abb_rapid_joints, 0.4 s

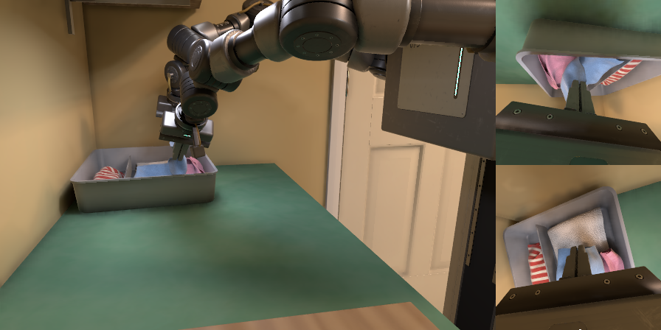R joints 110 23 -132 70 -75 2 43, 665 -415 129, 18 -43 -88, -98 -6 -18, 2. L joints 97 -7 -114 63 -25 12 84, 644 -188 121, 24 -66 -71, 97 10 22, 2. Torso joints 636. Base. Camera 617 674 301, -16 -96 -24, -99 16 0
T_ROB_R: MoveAbsJ [110.1,23.3,-131.8,70.1,-74.9,2.3,42.7], vmax, fine, tool0;
T_ROB_R: g_MoveTo 1.8;
T_ROB_L: MoveAbsJ [97.1,-6.8,-114.1,62.9,-24.8,11.7,84.3], vmax, fine, tool0;
T_ROB_L: g_MoveTo 1.9;
Set_torso [636.4];
Set_base [0.0,0.0,0.0];

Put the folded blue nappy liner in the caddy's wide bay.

T_ROB_R: MoveAbsJ [107.0,20.6,-132.4,60.1,-71.9,5.6,37.0], vmax, fine, tool0;
T_ROB_R: g_MoveTo 0.5;
T_ROB_L: MoveAbsJ [94.1,-8.1,-114.7,54.9,-21.9,14.5,80.5], vmax, fine, tool0;
T_ROB_L: g_MoveTo 0.0;
